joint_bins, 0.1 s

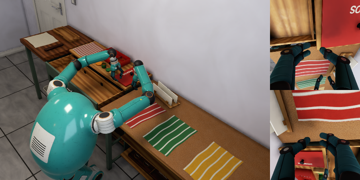R joints 115 42 -60 74 82 -94 -109, 631 -48 936, 19 9 -98, -95 25 -16, 25, tips 0 -22 145, 12 21 147, -12 21 147. L joints 104 55 -48 83 86 -98 -143, 612 145 933, 12 -17 -98, 96 -22 16, 24, tips 0 21 145, 12 -20 147, -12 -20 146. Torso joints 366. Base. Camera -601 -959 2082, 63 48 -61, 63 -77 5

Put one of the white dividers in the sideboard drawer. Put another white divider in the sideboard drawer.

128 128 128 127 128 128 128 52 128 128 128 128 128 128 128 128 128 128 128 128 128 128 128 128 50 128 128 128 128 128 128 128 128 128 128 133 122 127
